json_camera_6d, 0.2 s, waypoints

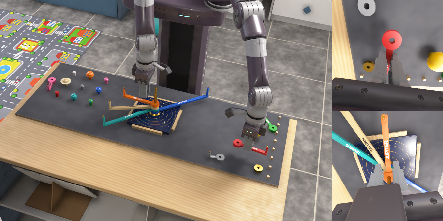R -82 -70 1637, -5 74 67, 26 -63 73, 22. L 289 123 1514, -5 75 66, 43 -58 69, 11. Base. Camera 1156, 5 -74 -67
{"right": {"position": [-0.082, -0.070, 1.637], "rotation": [-0.963, -0.213, 0.165, 0.265, -0.634, 0.727], "gripper": 0.022}, "left": {"position": [0.289, 0.123, 1.514], "rotation": [-0.902, -0.313, 0.296, 0.428, -0.580, 0.693], "gripper": 0.011}, "base": [0.000, 0.000, 0.000]}

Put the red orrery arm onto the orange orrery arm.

{"right": {"position": [-0.119, -0.100, 1.630], "rotation": [-0.997, -0.070, 0.017, 0.060, -0.668, 0.742], "gripper": 0.022}, "left": {"position": [0.249, 0.091, 1.513], "rotation": [-0.765, -0.451, 0.460, 0.643, -0.485, 0.593], "gripper": 0.000}, "base": [0.000, 0.000, 0.000]}
